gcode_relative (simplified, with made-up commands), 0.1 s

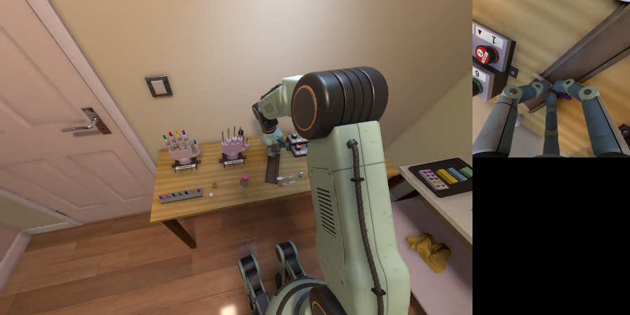R 522 -142 718, -6 -31 -95, 20 93 -31, 11, tips 0 -13 146, 12 7 146, -11 7 147. Base. Camera 83 187 1301, 61 -19 -77, -30 -95 0

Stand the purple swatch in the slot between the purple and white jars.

G91 G1 X-0.7 Y-0.1 Z-0.5 A0.0 B0.0 C0.0 S10.8
